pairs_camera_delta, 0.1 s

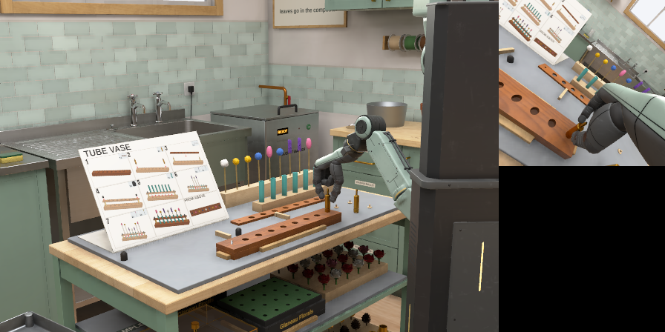R 240 90 1865, -2 97 26, -70 -20 68, 11, tips 20 35 149, 21 76 150, 8 54 87, -13 49 78. Base. Camera 592, -1 -98 -22

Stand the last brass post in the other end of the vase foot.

position x=+0 y=-15 z=-3 grip=+5 thumb thumb_x=+0 thumb_y=-5 thumb_z=+0 index index_x=-1 index_y=+5 index_z=+0 middle middle_x=+0 middle_y=+0 middle_z=+0 ring ring_x=+0 ring_y=+0 ring_z=+2 | base forward=+0 left=+0 turn_left=+0.0
